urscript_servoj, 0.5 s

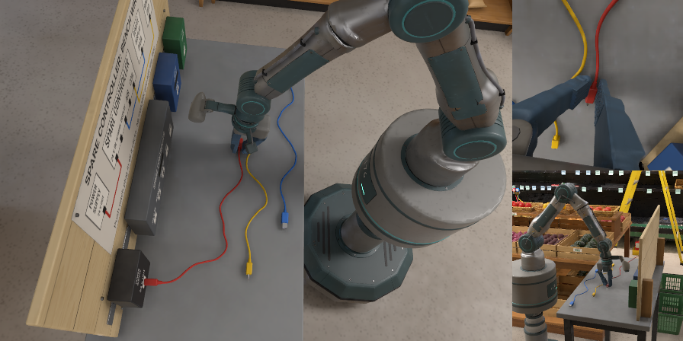R joints 2 34 114 0 25 89, 550 -18 862, 11 0 -99, 99 -2 11, 12. Torso joints 164. Base. Camera 548 491 1801, -5 -43 -90, -99 -6 8
servoj([0.0356, 0.5864, 1.9949, 0.0014, 0.4449, 1.5590])
rq_move(220)
set_torso([0.164])
set_base([0.000, 0.000, 0.0000])

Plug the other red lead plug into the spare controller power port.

servoj([0.0232, 0.5362, 1.9858, 0.0063, 0.5057, 1.5281])
rq_move(255)
set_base([0.000, 0.000, 0.0001])
